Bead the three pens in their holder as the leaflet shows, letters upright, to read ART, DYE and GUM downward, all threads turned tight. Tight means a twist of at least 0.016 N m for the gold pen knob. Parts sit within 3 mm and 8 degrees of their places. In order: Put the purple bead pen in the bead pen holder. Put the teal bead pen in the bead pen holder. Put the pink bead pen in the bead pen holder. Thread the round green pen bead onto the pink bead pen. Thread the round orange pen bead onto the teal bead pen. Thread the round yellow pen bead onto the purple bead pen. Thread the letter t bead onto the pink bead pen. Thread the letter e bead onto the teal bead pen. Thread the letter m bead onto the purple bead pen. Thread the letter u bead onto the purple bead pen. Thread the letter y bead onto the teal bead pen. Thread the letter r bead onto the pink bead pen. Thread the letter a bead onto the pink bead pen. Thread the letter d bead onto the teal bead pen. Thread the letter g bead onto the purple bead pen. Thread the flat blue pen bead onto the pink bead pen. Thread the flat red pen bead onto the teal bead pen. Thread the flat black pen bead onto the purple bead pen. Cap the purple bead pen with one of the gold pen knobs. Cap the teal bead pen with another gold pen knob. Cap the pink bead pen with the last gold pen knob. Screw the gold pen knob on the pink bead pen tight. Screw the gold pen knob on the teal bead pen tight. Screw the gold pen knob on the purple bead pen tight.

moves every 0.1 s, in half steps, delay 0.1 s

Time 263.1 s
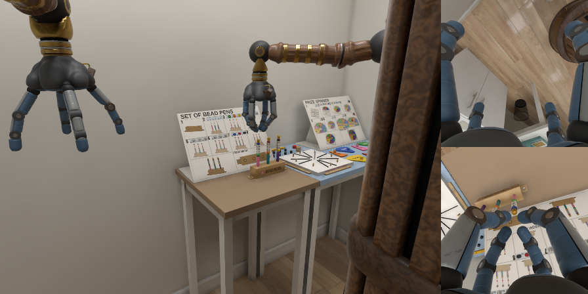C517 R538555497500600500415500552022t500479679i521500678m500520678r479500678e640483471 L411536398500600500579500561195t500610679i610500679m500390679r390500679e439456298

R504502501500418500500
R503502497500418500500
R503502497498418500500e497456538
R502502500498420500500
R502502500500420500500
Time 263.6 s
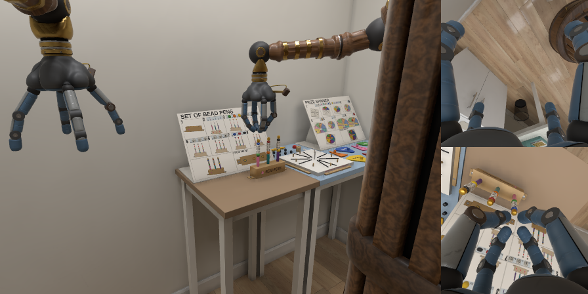C517 R539556497500600500403500476022t500479679i521500678m500521678r479500678e641472482 L411536398500600500579500561195t500610679i610500679m500390679r390500679e439456298

R504502499500418500500
R504502499498418500500e492458533
R502502500499420502500
R502502500500420502500
R504502499500420500500
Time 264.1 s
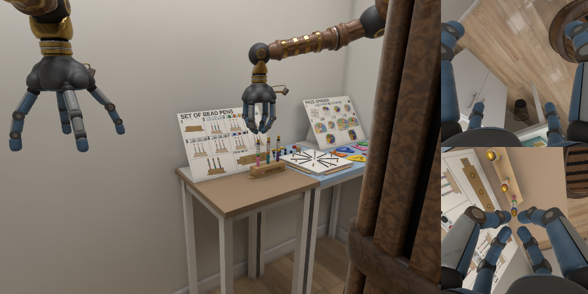C517 R538557497500600500448500415022t500478679i521500678m500521678r479500679e640461491 L411536398500600500579500561195t500610679i610500679m500390679r390500679e439457298

R504504499500418500500
R502502500498418500500e481460523
R502502500498420500500
R504502499500420500500
R503504497500418500500
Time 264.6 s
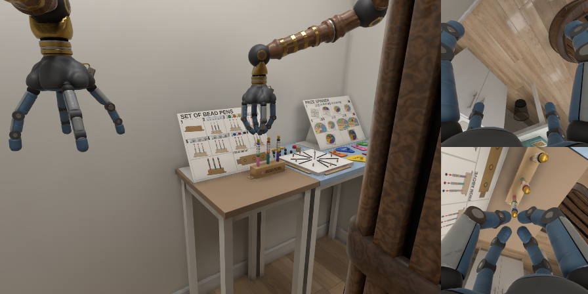C517 R538558497501600500523500403022t500478679i521500678m500521678r479500679e636451497 L411536398500600500579500561195t500610679i610500679m500390679r390500679e439456298

R504502499500418500500e480464517
R504502499498420500500
R502502500499420502500
R501506498500418502500
R503512497500418500500
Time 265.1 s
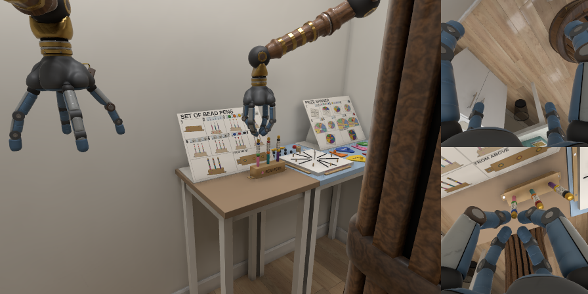C517 R538560497500600500585500447022t500478679i521500678m500521678r479500679e632442501 L411536398500600500579500561195t500610679i610500679m500390679r390500679e439456298

R502518500500424500500e471480507
R502528501500452500500
R504534499500482500500t500502500i499500500m500499500r502500500
R503524497t500505500i496500500m500496500r504500500
hold
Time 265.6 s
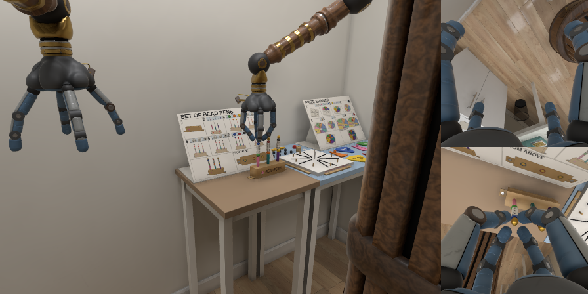C517 R538566497501600500600499498022t500479679i521500678m500521679r479500679e626440502 L411536398500600500579500561195t500610679i610500679m500390679r390500679e439456298

Rt500505500i496500500m500496500r505500500
Rt500505500i496500500m500495500r505500500
Rt500505500i496500500r505500500
Rt500505500i495500500m500495500r505500500
Rt500501499i499500499m500498499r501500499
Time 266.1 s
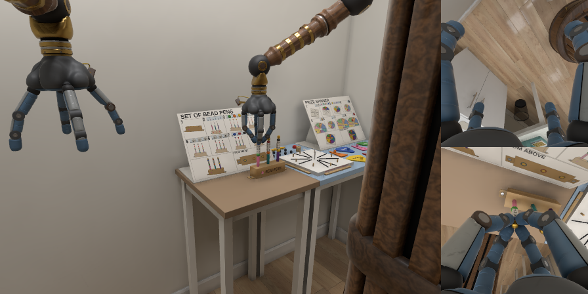C517 R539567497501600500600499498010t500486679i516500679m500516679r485500679e626441501 L411536398500600500579500561195t500610679i610500679m500390679r390500679e439456298

Rt500503498i495500497m500494497r505500497
Rm500494496
hold
Ri496500498m500495497
hold
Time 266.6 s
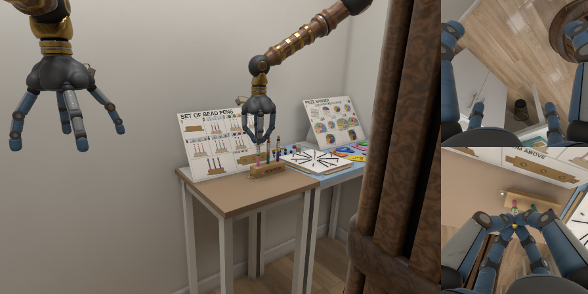C517 R539567497501600500600499498008t500486679i515500679m500515679r486500679e626441501 L411536398500600500579500561195t500610679i610500679m500390679r390500679e439456298

hold
R504498499500532500500
R504498499500566500500
R504500499500578500500
R501500498500578500500e511528487
R502498500502576501500
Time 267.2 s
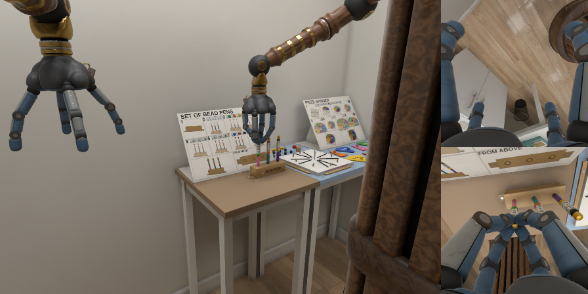C517 R539567497501600500588499453008t500486679i515500679m500515679r486500679e629445499 L411536398500600500579500561195t500610679i610500679m500390679r390500679e439456298

R502498500502578500500
R501500498500588500500
R503500497500598500500e515540478
R504500499500602500500
R502498500500602500500
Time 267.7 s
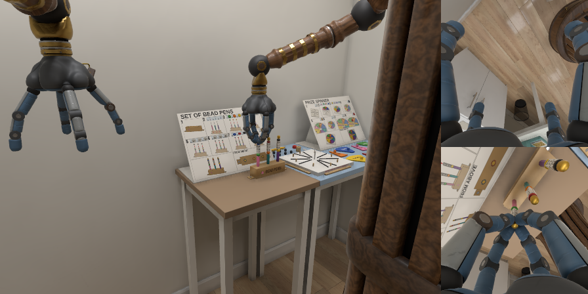C517 R538567497500600499523499403008t500486679i515500679m500515679r486500679e634455495 L411536398500600500579500561195t500610679i610500679m500390679r390500679e439456298

R502498500502602500500
R501500498502602500500e509546469
R503500497502604500500
R501498498500606500500
R502498500500606500500
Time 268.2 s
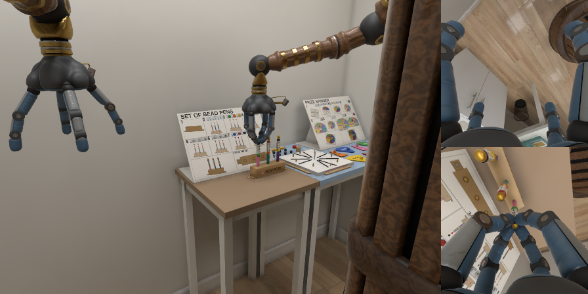C517 R539567497500600499431500428008t500486679i515500679m500515679r486500679e639468486 L411536398500600500579500561195t500610679i610500679m500390679r390500679e439457298

R504500499502608500500e500548457
R503500497502608500500t500504498i496501498m500496498r504499498
R501500498502608500500
R501500498500608500500e488546450
R501500498500606500500
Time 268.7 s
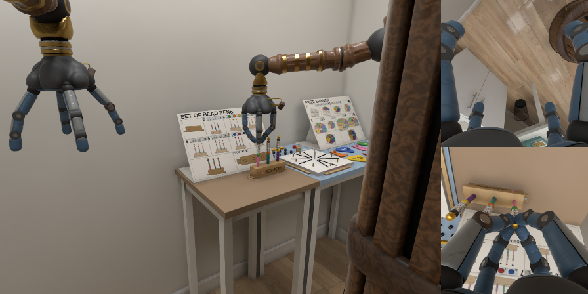C517 R539567497500600499403500522008t500487679i515500679m500515679r486500679e639483472 L411536398500600500579500561195t500610679i610500679m500390679r390500679e439457298

R502500500502606500500
R502500500502608500500e478542446
R501498498502608500500
R501498498502608500500e475534448
R503500497502606500500
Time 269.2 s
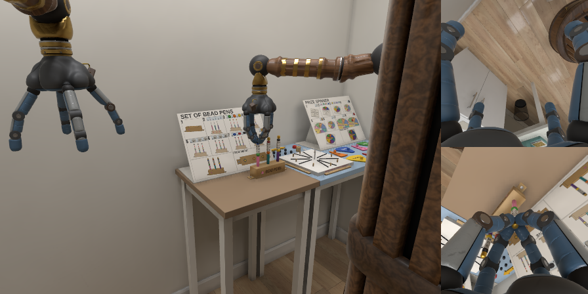C517 R539567497500600500469500595008t500487679i515500679m500515679r486500679e635495457 L411536398500600500579500561195t500610679i610500679m500390679r390500679e439457298

R504498499502606500500e473524455
R501498498502608500500
R501498498502608500500e473516465
R501500498502606500500
R502500500502604500500
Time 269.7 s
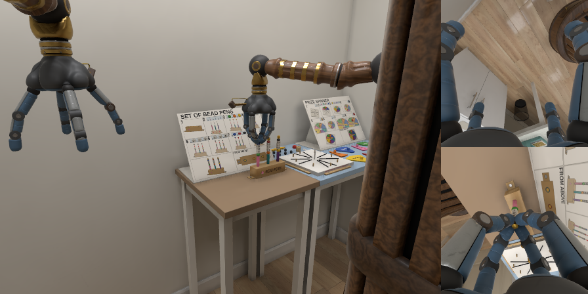C517 R539567497500600500566500575008t500487679i515500679m500515679r486500679e628502444 L411536398500600500579500561195t500610679i610500679m500390679r390500679e439456298

R501500498500602500500e480510478
R502498500502602500500
R504498501502602500500
R501498498502598500500e486502485
R501498498502582500500
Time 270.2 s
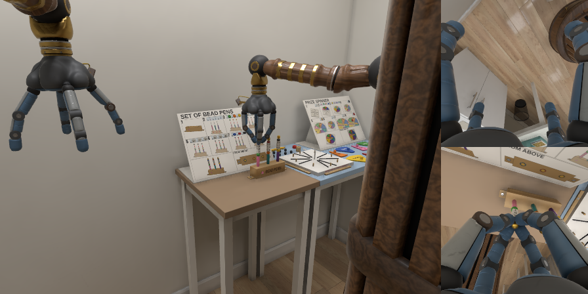C517 R539567497500600500599500487008t500487679i515500679m500515679r486500679e623505436 L411536398500600500579500561195t500610679i610500679m500390679r390500679e439457298

R504498499502544500500
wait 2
Rt500503498m499496498r503500498
Rt500501499i498500499m500499499r501500499
Rt500499500i501500500m500501500r499500500
Rt500499500m500501500r499500500
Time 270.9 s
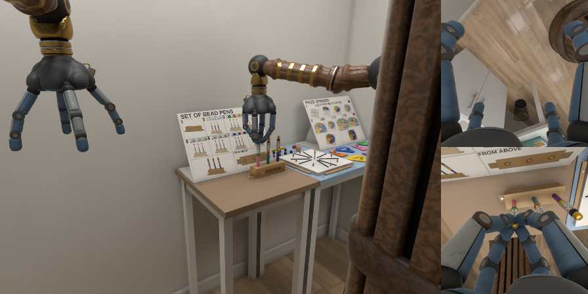C517 R539567497501600500591499459010t500486679i515500679m500516679r485500679e622505434 L411536398500600500579500561195t500610679i610500679m500390679r390500679e439456298

Rt500498500i502500500m500502500r498500500
Rt500498500i503500500m500502500r498500500
Rt500496500i505500500m500504500r496500500
Rt500496500i503500500m500503500
Rr497500500
hold
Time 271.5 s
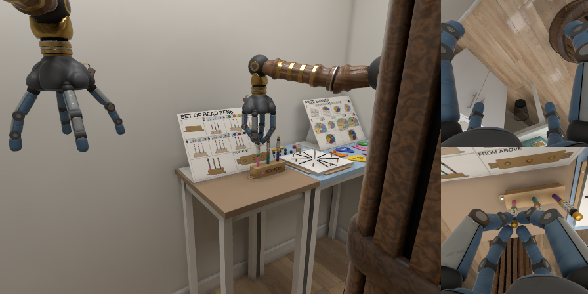C517 R539567497501600500591499460018t500482679i520500679m500519679r482500679e622505434 L411536398500600500579500561195t500610679i610500679m500390679r390500679e439456298

R502500500500498500500
R502500500500466500500
R501498498498426500500
R504498499498406500500e514492523
R504498501500402502500
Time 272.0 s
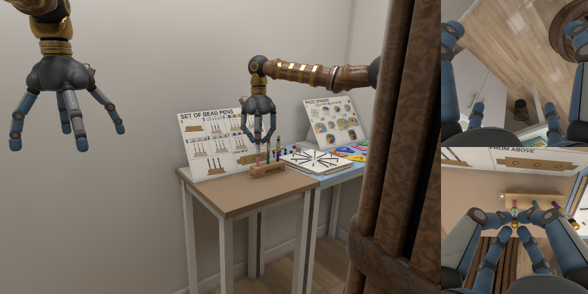C517 R538567497501600500599499486020t500480679i520500679m500520679r480500679e622505435 L411536398500600500579500561195t500610679i610500679m500390679r390500679e439456298

R504498499500400502500e517490527
R503498497500398500500
R504498499500398500500e517486537
R502498500498398500500
R502498501498396500500e521480544
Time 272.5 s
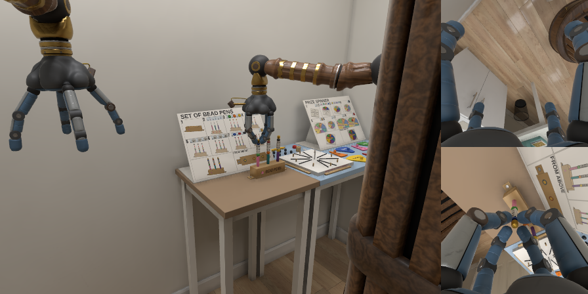C517 R539567497500600501568499574020t500480679i520500679m500520679r480500679e628502442 L411536398500600500579500561195t500610679i610500679m500390679r390500679e439456298

R502498500498394500500
R504498499498392500500e523472552
R504498499498392500500
R504498501500392500500e521464561
R504498499498392500500
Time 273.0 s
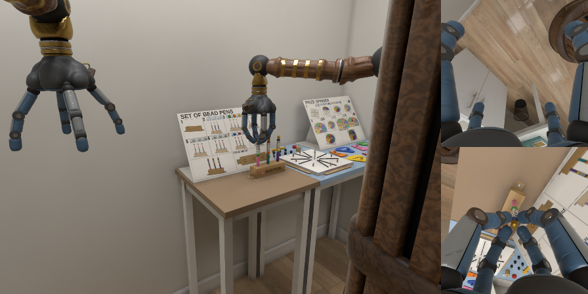C517 R538567497500600501472499596020t500480679i520500679m500520679r480500679e634496454 L411536398500600500579500561195t500610679i610500679m500390679r390500679e439456298

R502498500498392500500e515456562
R502498500498392500500
R502498500498390500500e509450562
R502498500498390500500
R502496500498392500500
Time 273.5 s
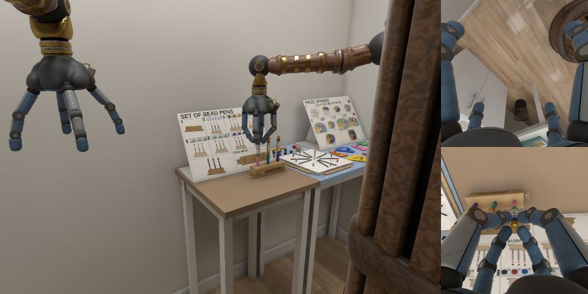C517 R539568497500600500403500524020t500480679i520500679m500520679r480500679e639484470 L411536398500600500579500561195t500610679i610500679m500390679r390500679e439457298

R501496498498392500500e496444552
R504498499498392500500
R504498501498394500500
R502498500498396500500e488448542
R502496500499398502500
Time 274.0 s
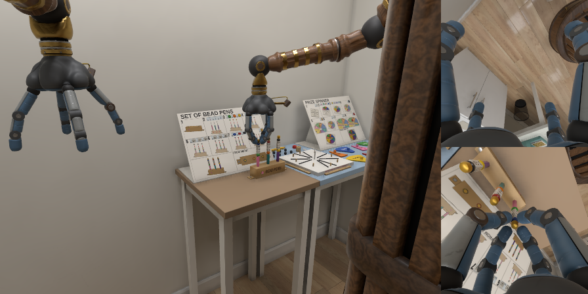C517 R539568497501600500430500429020t500480679i520500679m500520679r480500679e639470484 L411536398500600500579500561195t500610679i610500679m500390679r390500679e439456298

R502498500500398502500
R501498498500396500500
R501498498498396500500e475450533
R502498500498398500500
R504498499500398500500
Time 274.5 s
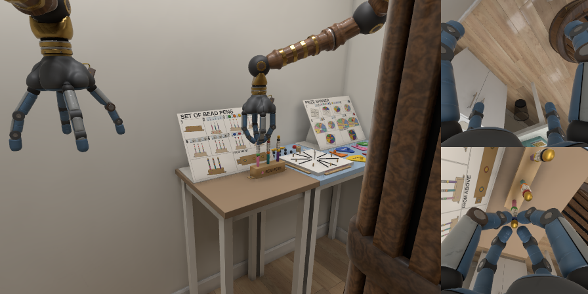C517 R538568497501600500521500402020t500480679i520500679m500520679r480500679e634456494 L411536398500600500579500561195t500610679i610500679m500390679r390500679e439456298

R504498499500398500500
R504496499500400500500e474458521
R504496499498402500500
R502498500498402500500
R502498500498420500500t500505500i495500500m500495500r505500500
